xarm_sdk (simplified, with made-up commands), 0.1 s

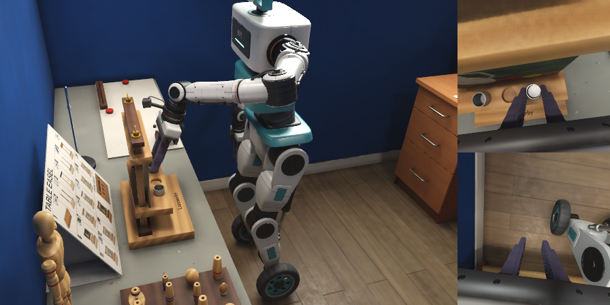R 20 -341 467, 0 0 -100, 0 100 0, 36. L 523 318 943, 37 0 -93, -1 -100 -1, 31. Base. Camera 651 1476 1728, -26 -80 -54, -96 29 3
right.set_servo_cartesian([19.6, -341.0, 466.9, 179.9, 0.1, -179.9])
right.set_gripper_position(239)
left.set_servo_cartesian([523.5, 317.9, 942.9, -179.6, -21.7, -0.7])
left.set_gripper_position(206)
base.move(0.0, 0.0, 0.0)

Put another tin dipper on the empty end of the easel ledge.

right.set_servo_cartesian([19.7, -341.1, 467.0, 179.9, 0.1, -179.9])
left.set_servo_cartesian([523.7, 317.8, 942.0, -179.7, -21.3, -0.6])
left.set_gripper_position(286)
